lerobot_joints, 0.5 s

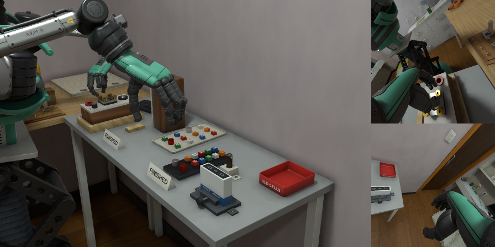R joints 83 138 -54 139 89 -74 48, 262 -479 343, 1 -1 -100, 77 -63 1, 60, tips 15 9 124, 21 84 125, 4 84 125, -12 85 122, -27 87 109. L joints 94 67 -101 84 115 -105 -138, 394 383 130, 0 0 -100, 91 42 0, 24, tips 14 -27 124, 24 -66 125, 6 -67 125, -10 -40 65, -21 -38 57. Torso joints 267. Base. Camera -43 -1186 645, 43 82 -39, 88 -47 -3
{"right_j1.pos": 83.4, "right_j2.pos": 137.5, "right_j3.pos": -54.2, "right_j4.pos": 139.4, "right_j5.pos": 89.3, "right_j6.pos": -74.1, "right_j7.pos": 47.8, "right_grip.pos": 62, "right_thumb_x.pos": 15.2, "right_thumb_y.pos": 9.4, "right_thumb_z.pos": 124.2, "right_index_x.pos": 21.0, "right_index_y.pos": 84.2, "right_index_z.pos": 125.4, "right_middle_x.pos": 4.1, "right_middle_y.pos": 84.5, "right_middle_z.pos": 125.3, "right_ring_x.pos": -12.4, "right_ring_y.pos": 85.1, "right_ring_z.pos": 121.7, "right_little_x.pos": -27.4, "right_little_y.pos": 86.5, "right_little_z.pos": 109.4, "left_j1.pos": 94.0, "left_j2.pos": 66.8, "left_j3.pos": -101.0, "left_j4.pos": 83.6, "left_j5.pos": 115.5, "left_j6.pos": -105.4, "left_j7.pos": -137.7, "left_grip.pos": 25, "left_thumb_x.pos": 14.4, "left_thumb_y.pos": -27.2, "left_thumb_z.pos": 123.8, "left_index_x.pos": 23.6, "left_index_y.pos": -65.9, "left_index_z.pos": 124.8, "left_middle_x.pos": 6.5, "left_middle_y.pos": -66.7, "left_middle_z.pos": 125.4, "left_ring_x.pos": -9.8, "left_ring_y.pos": -40.2, "left_ring_z.pos": 64.9, "left_little_x.pos": -21.2, "left_little_y.pos": -38.3, "left_little_z.pos": 57.2, "t1.pos": 266.7, "forward.pos": 0.0, "left.pos": 0.0, "turn_left.pos": 0.0}

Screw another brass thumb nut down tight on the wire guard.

{"right_j1.pos": 83.4, "right_j2.pos": 137.5, "right_j3.pos": -54.3, "right_j4.pos": 139.4, "right_j5.pos": 89.3, "right_j6.pos": -74.1, "right_j7.pos": 47.8, "right_grip.pos": 63, "right_thumb_x.pos": 15.2, "right_thumb_y.pos": 8.8, "right_thumb_z.pos": 124.4, "right_index_x.pos": 21.0, "right_index_y.pos": 84.6, "right_index_z.pos": 125.5, "right_middle_x.pos": 4.1, "right_middle_y.pos": 84.7, "right_middle_z.pos": 125.3, "right_ring_x.pos": -12.4, "right_ring_y.pos": 84.9, "right_ring_z.pos": 121.7, "right_little_x.pos": -27.4, "right_little_y.pos": 86.6, "right_little_z.pos": 109.4, "left_j1.pos": 88.6, "left_j2.pos": 85.1, "left_j3.pos": -95.4, "left_j4.pos": 94.0, "left_j5.pos": 126.6, "left_j6.pos": -76.5, "left_j7.pos": -92.2, "left_grip.pos": 26, "left_thumb_x.pos": 14.5, "left_thumb_y.pos": -27.1, "left_thumb_z.pos": 123.8, "left_index_x.pos": 23.6, "left_index_y.pos": -65.9, "left_index_z.pos": 125.8, "left_middle_x.pos": 6.5, "left_middle_y.pos": -66.8, "left_middle_z.pos": 125.4, "left_ring_x.pos": -9.8, "left_ring_y.pos": -39.9, "left_ring_z.pos": 66.0, "left_little_x.pos": -21.2, "left_little_y.pos": -39.1, "left_little_z.pos": 58.8, "t1.pos": 266.7, "forward.pos": 0.1, "left.pos": 0.1, "turn_left.pos": 0.0}
